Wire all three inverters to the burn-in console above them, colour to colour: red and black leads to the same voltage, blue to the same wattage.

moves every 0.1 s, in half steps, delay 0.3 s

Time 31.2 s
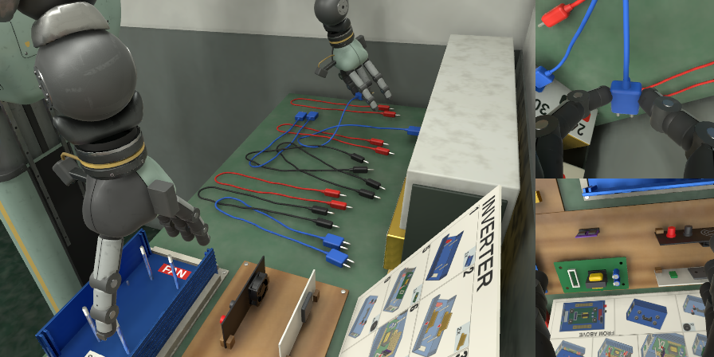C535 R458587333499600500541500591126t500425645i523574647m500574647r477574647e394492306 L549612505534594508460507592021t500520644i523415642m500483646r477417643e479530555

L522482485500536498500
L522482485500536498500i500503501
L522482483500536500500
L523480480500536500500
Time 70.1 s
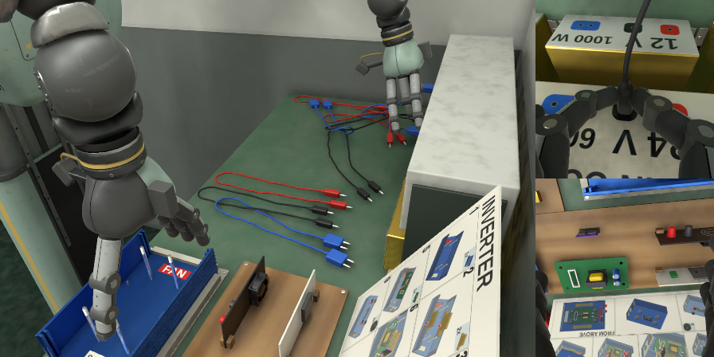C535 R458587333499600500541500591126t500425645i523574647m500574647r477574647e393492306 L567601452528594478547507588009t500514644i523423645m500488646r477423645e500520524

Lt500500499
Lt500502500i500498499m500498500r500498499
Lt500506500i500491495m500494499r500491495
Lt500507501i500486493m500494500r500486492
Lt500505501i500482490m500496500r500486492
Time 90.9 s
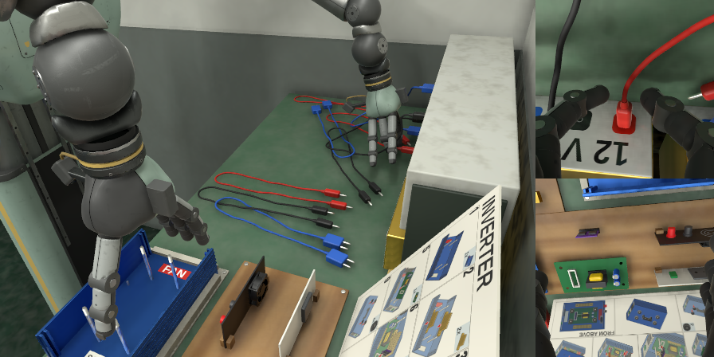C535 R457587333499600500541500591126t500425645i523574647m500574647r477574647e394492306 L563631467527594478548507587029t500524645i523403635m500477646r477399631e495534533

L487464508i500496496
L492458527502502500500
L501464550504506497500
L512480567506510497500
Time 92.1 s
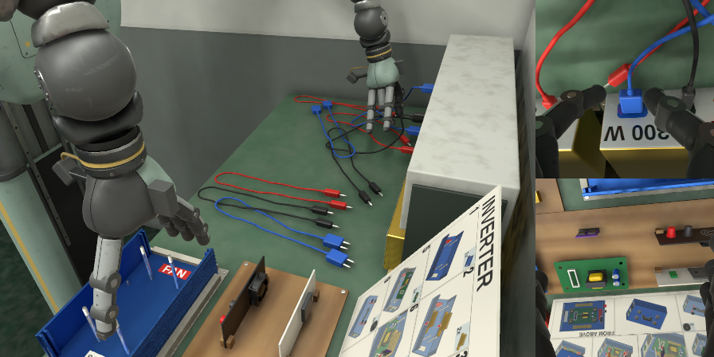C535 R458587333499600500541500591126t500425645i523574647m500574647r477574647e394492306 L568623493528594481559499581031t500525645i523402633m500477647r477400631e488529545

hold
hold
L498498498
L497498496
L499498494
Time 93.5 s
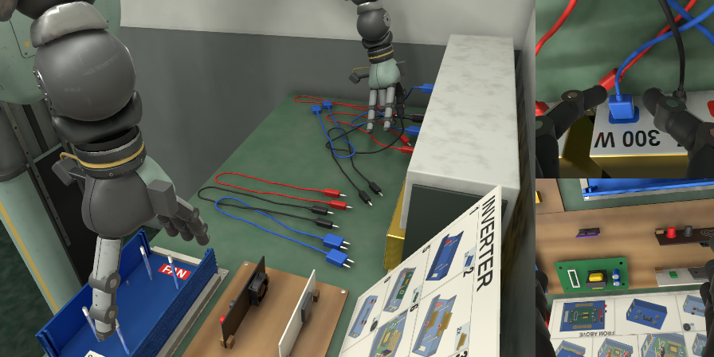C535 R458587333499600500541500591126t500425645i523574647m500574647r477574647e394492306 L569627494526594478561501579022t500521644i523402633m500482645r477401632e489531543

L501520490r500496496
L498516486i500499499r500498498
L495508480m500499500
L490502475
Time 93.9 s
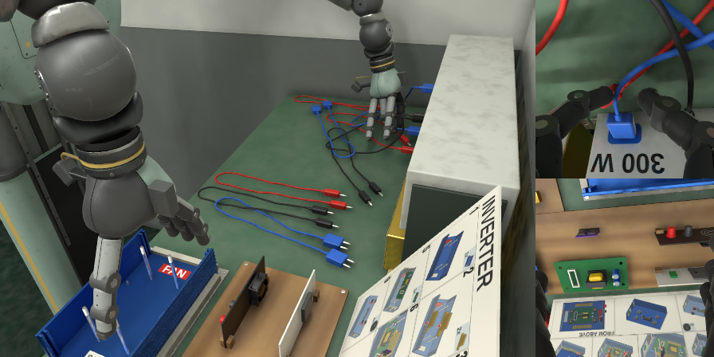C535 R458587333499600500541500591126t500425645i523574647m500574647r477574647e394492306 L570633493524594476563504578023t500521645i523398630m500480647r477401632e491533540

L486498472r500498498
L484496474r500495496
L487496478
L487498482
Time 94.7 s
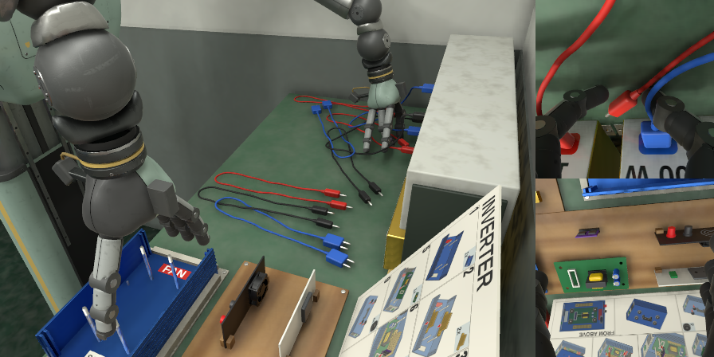C535 R458587333499600500541501591126t500425645i523574647m500574647r477574647e394492306 L567635485525594476563503578028t500524645i523398629m500479647r477399631e492534539

Lr500497497
Lt500498499m500502500r500498498
Lm500505500
L498496500t500499500m500505500
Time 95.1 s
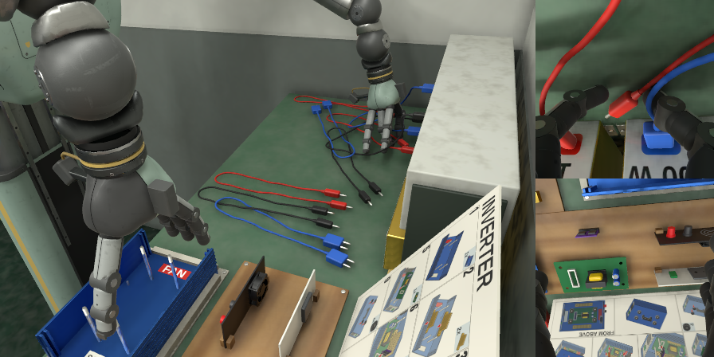C535 R458587333499600500541501591126t500425645i523574647m500574647r477574647e394492306 L567635485525594476562503578028t500524645i523398629m500479647r477400631e492534539

L498496502500502500500t500499500m500505500
Lm500506500
L500498502t500499500m500505500
Lm500506500
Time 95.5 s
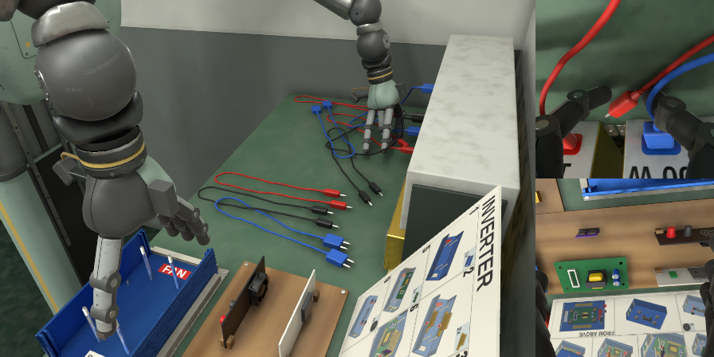C535 R458587333499600500541501591126t500425645i523574647m500574647r477574647e394492306 L567635485525594476563503578024t500524645i523398629m500483647r477400632e492534539

L500496500m500506500
Lm500506500
Lm500506500
L496498501m500506500
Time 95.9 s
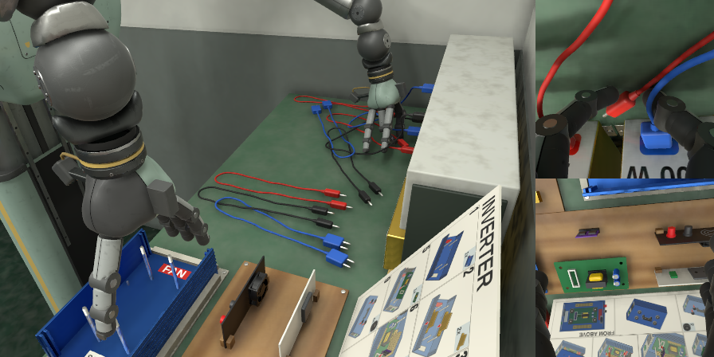C535 R458587333499600500541500591126t500425645i523574647m500574647r477574647e394492306 L567635485524594476563503577018t500524645i523398629m500489647r477400632e492534539

L484496502m500506500
L472496504500496500500t500494498i500500501m500508496
L464498501500486500500t500481494i500503503m500523486r500500499
L463498497500476500500t500470486i500506505m500535471r500502502
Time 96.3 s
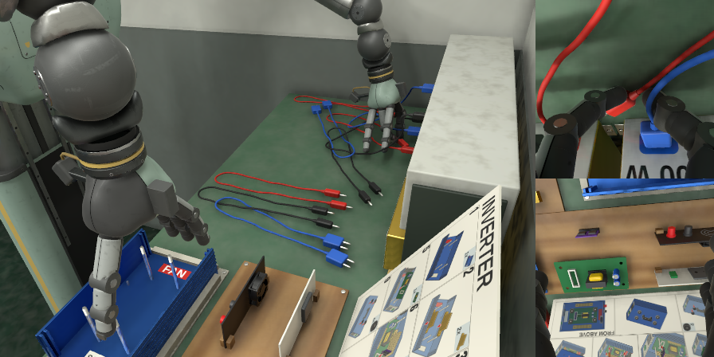C535 R458587333499600500541500591126t500425645i523574647m500574647r477574647e394492306 L567635485525594476563503577011t500524645i523398629m500496647r477400632e491534540

L463498495500474500500t500500501i500499499m500495504r500496497
L469498496500478500500t500498501
L483498496500488500500i500496497
Lt500496500m500497502
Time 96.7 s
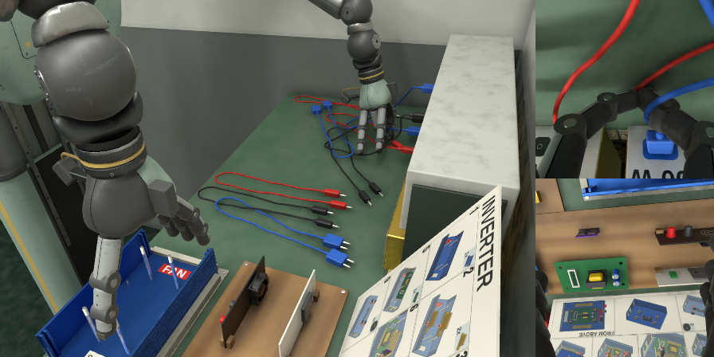C535 R458587333499600500541501591126t500425645i523574647m500574647r477574647e394492306 L560635485527594479553503585000t500518644i523401632m500506642r477403634e488534544

Lt500495500
Lt500495500
L496498501t500495500
Lt500494499
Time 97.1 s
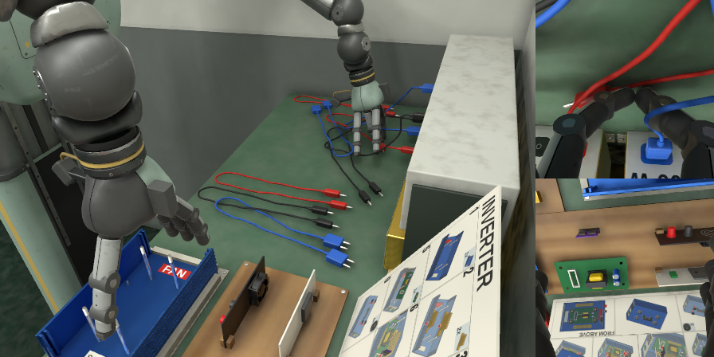C535 R458587333499600500541500591126t500425645i523574647m500574647r477574647e394492306 L558635485529594481546504589000t500517645i523397629m500501646r477399631e488534545

Lt500493499
Lt500493499
Lt500493499
Lt500493499
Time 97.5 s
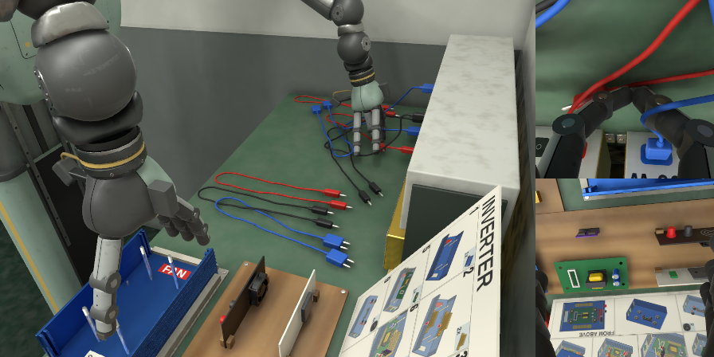C535 R458587333499600500541500591126t500425645i523574647m500574647r477574647e394492306 L558635485529594481546504588000t500514646i523397629m500499647r477399631e487534545

Lt500492499
Lt500492499
Lt500491498
Lt500489495i500501501m500514493r500499499
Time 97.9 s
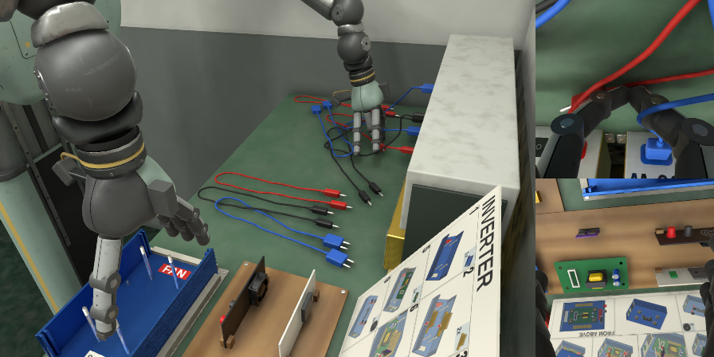C535 R458587333499600500541500591126t500425645i523574647m500574647r477574647e394492306 L558635485529594481546504588000t500512646i523397629m500498648r477399631e487534545

Lt500476486i500503503m500532478r500501501
Lt500466476i500506505m500546460r500504503
Lt500464474i500508506m500548455r500507505
Li500507505r500507505
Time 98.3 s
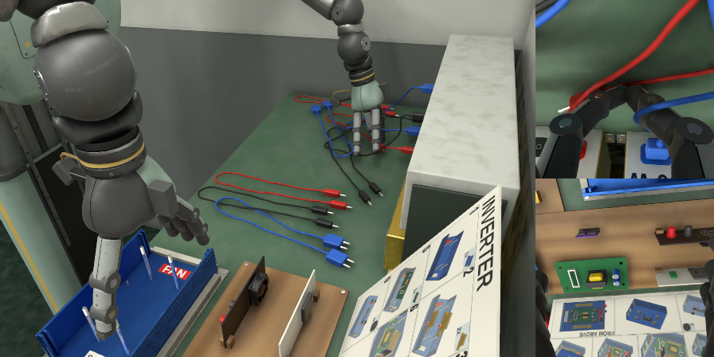C535 R458587333499600500541500591126t500425645i523574647m500574647r477574647e394492306 L558635485529594481546504588000t500509647i523398629m500497648r477400631e487534545

Li500506505r500507505
Lt500466476i500507504r500507504
Li500507504r500507504
Li500504503r500507504
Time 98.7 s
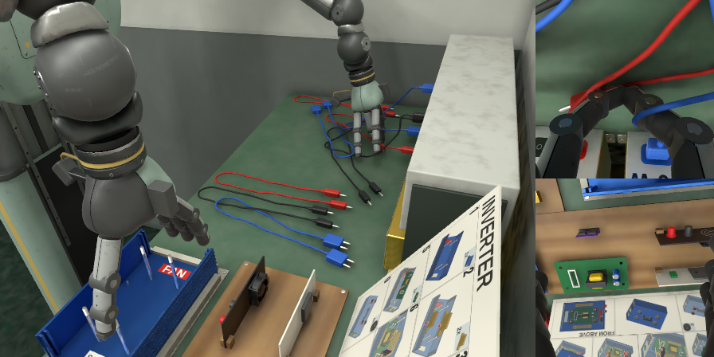C535 R458587333499600500541500591126t500425645i523574647m500574647r477574647e394492306 L558635485529594481547504588000t500507645i523406636m500497647r477407637e487534545

Lr500507504
Lr500507504
Lr500506503
hold
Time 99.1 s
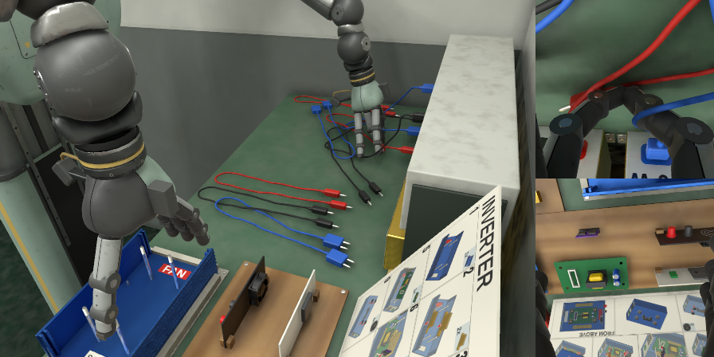C535 R458587333499600500541500591126t500425645i523574647m500574647r477574647e394492306 L558635485529594481546504588000t500507645i523414642m500497647r477415642e487534545

hold
hold
hold
hold
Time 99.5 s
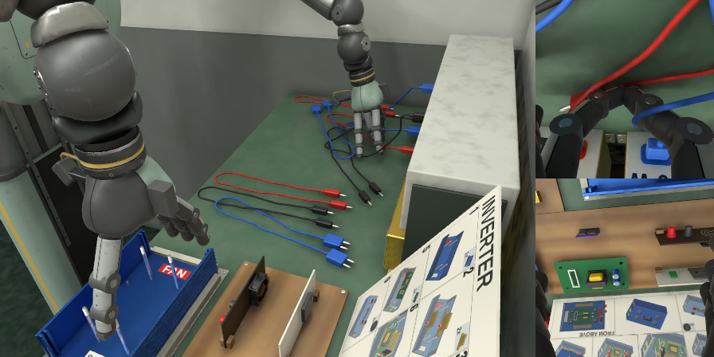C535 R458587333499600500541500591126t500425645i523574647m500574647r477574647e394492306 L558635485529594481546504588000t500507645i523411640m500497648r477422645e487534545

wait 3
Lt500470479i500499499m500544461r500498499
Lt500486490i500496497m500524482r500489494
Lt500507498i500493494m500495496r500483490
Lt500514500i500485488m500484499r500483489
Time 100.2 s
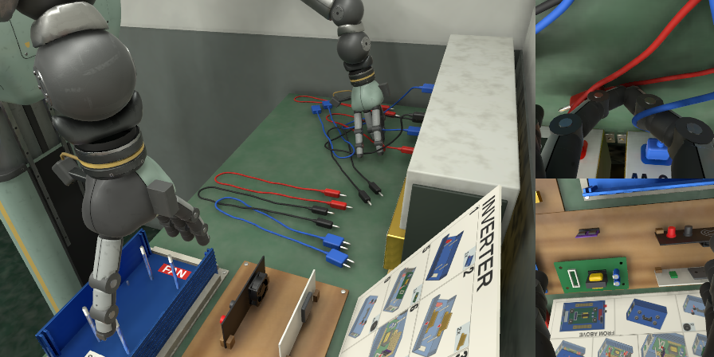C535 R458587333499600500541500591126t500425645i523574647m500574647r477574647e394492306 L558635485529594481547504588000t500507645i523411640m500497648r477422645e487534545

Lm500482501r500485490
Lm500486502r500490492
Lm500492501
Lm500495501
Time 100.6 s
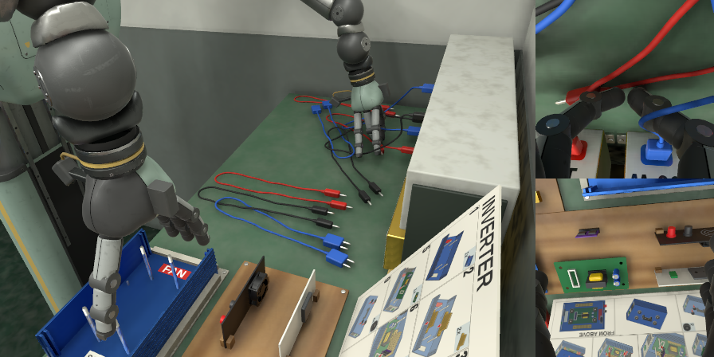C535 R458587333499600500541500591126t500425645i523574647m500574647r477574647e394492306 L557635485529594481546504588014t500516644i523403634m500486645r477404634e487534545

L500488500
L502470502i500497497
L504460499500502500500m500501500
L503460495500506500500m500503500
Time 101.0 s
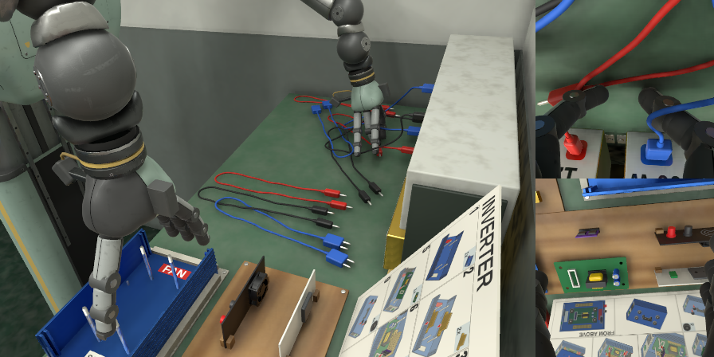C535 R458587333499600500541500591126t500425645i523574647m500574647r477574647e394492306 L558634485529594481547503588026t500521645i523399631m500478647r477398630e487533545

L503470492498514500500
L501480494498526500500r500499499
L501488494500534500500
L499492494500536500500
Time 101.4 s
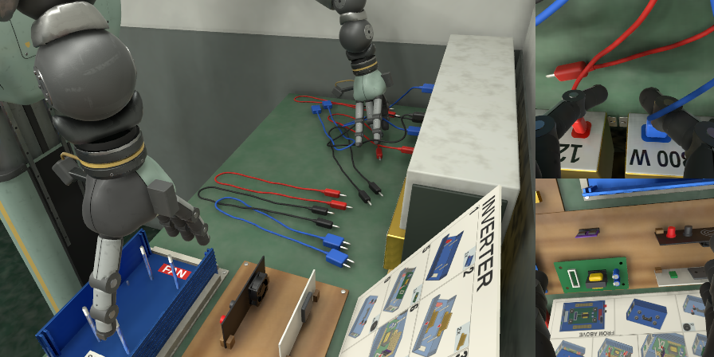C535 R458587333499600500541500591126t500425645i523574647m500574647r477574647e394492306 L559627484527594479551504586025t500522645i523399631m500479647r477398630e487531546

L499494492500536500500t500499500
L499494492498536500500e514492484
L501494490498536502500
L501496492500536502500
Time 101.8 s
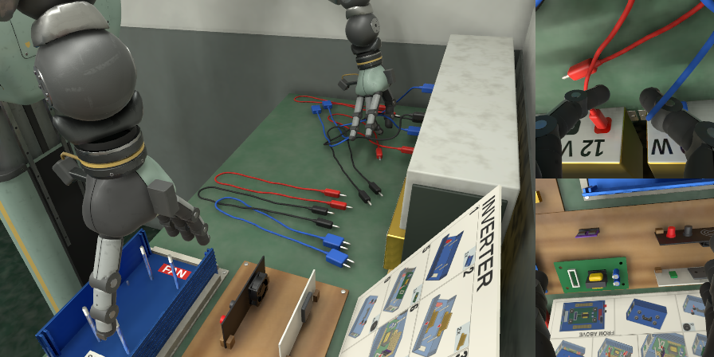C535 R458587333499600500541501591126t500425645i523574647m500574647r477574647e394492306 L559626483521594473572504570025t500522645i523399631m500480647r477398629e488530545

L499498490500536500500
L499496490500536500500
L501494490500536500500t500498499
L501494490500536500500
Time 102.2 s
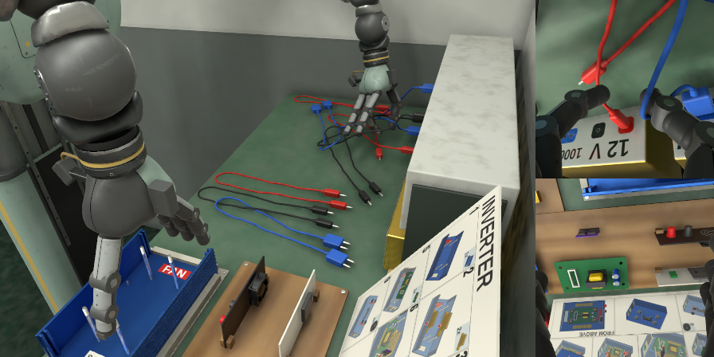C535 R458587333499600500541501591126t500425645i523574647m500574647r477574647e394492306 L559625481511594468588506548025t500522645i523399631m500480647r477398629e491529541

L501496490498534500500
L499498490498532500500
L499496492500524500500
L497494494500512500500
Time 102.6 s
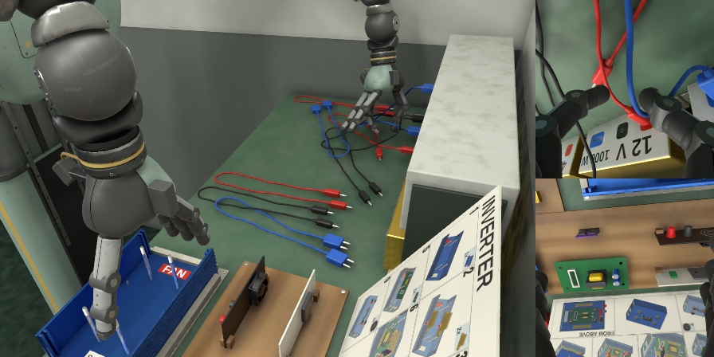C535 R458587333499600500541501591126t500425645i523574647m500574647r477574647e394492306 L560625479502594465597506523024t500521645i523399631m500480647r477397629e495528535

hold
hold
L497498496
L497498496
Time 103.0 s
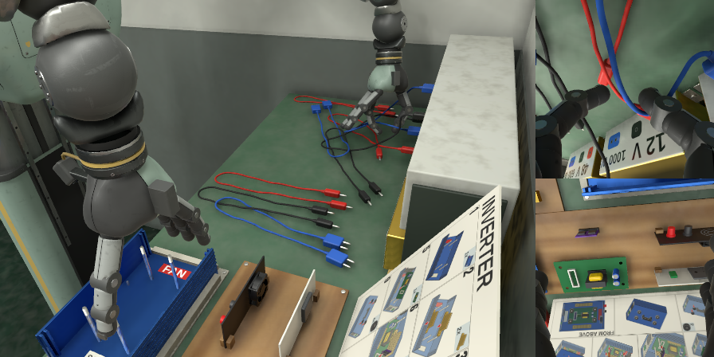C535 R458587333499600500541501591126t500425645i523574647m500574647r477574647e394492306 L560625479498594465599507511024t500521645i523399631m500480647r477397629e497528532

L498496502500496500500t500503500m500497500
L501492510502486500500t500508500m500494500
L503488520502476500500t500509500m500494500
L505484532500470500500t500508500
L507480535500466498500t500506500
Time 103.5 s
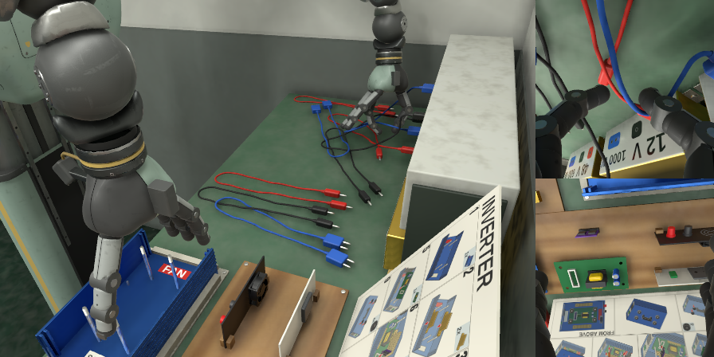C535 R458587333499600500541500591126t500425645i523574647m500574647r477574647e394492306 L560624479498594465599507514026t500522645i523399631m500479647r477397629e496528533

L507474535500462500500
L504460530500464500500t500503500
L502438528500464500500
L499418524500464500500t500501500
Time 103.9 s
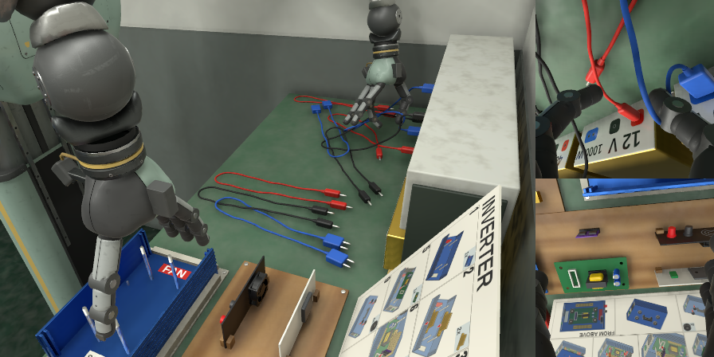C535 R457587333499600500541500591126t500425645i523574647m500574647r477574647e394492306 L562621485507594466593506536039t500530645i523399631m500474647r477397629e492527540

L497408523500464500500t500499500
L499414535500466500500t500497500e480470527
L506436556500472500500
L513462577500478500500t500497500
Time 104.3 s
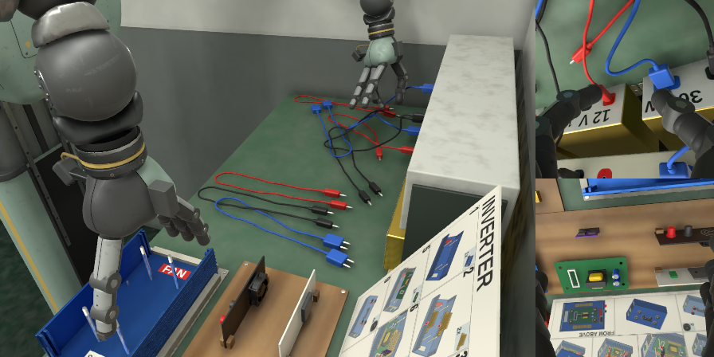C535 R458587333499600500541500591126t500425645i523574647m500574647r477574647e394492306 L563607491516594469580507560041t500532645i523399631m500474647r477397629e486523548

L517484591500482500500
L519504594500484500500
L517522589500486500500
L510546569500490500500
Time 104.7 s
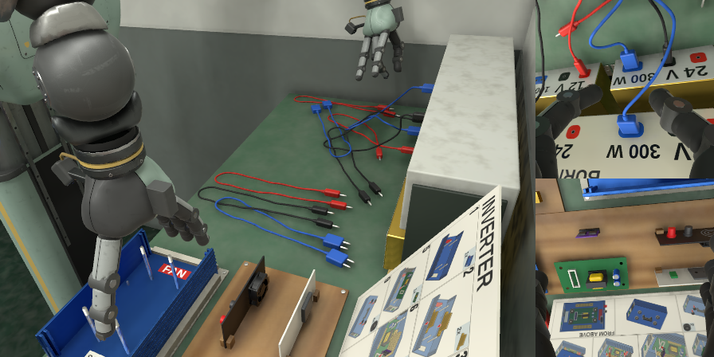C535 R457587333499600500541500591126t500425645i523574647m500574647r477574647e394492306 L566595505522594472566507575038t500529645i523399631m500474647r477397629e481520554

L503572538
L498588514502498500500
L497588507
L495578505
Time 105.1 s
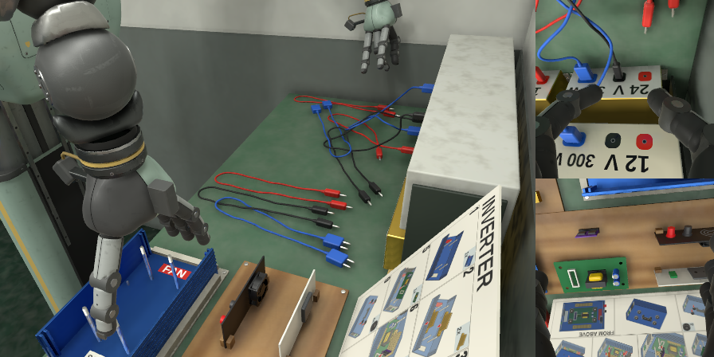C535 R458587333499600500541501591126t500425645i523574647m500574647r477574647e394492306 L569603522524594474559507580037t500528645i523399631m500474647r477397629e480523555

L494560503
L496536501
hold
hold
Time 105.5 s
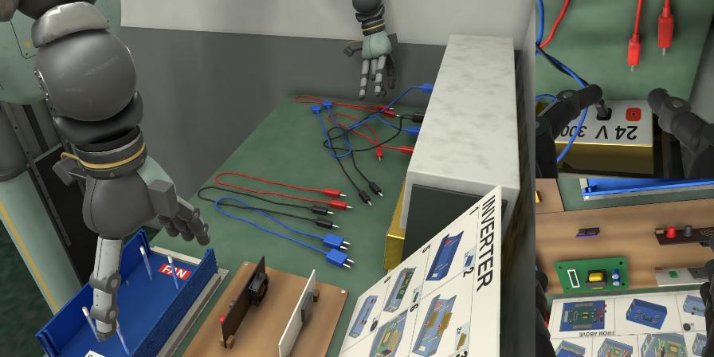C535 R458587333499600500541501591126t500425645i523574647m500574647r477574647e394492306 L569621523524594475559507581037t500528645i523399631m500474647r477397629e482528553

hold
hold
hold
hold
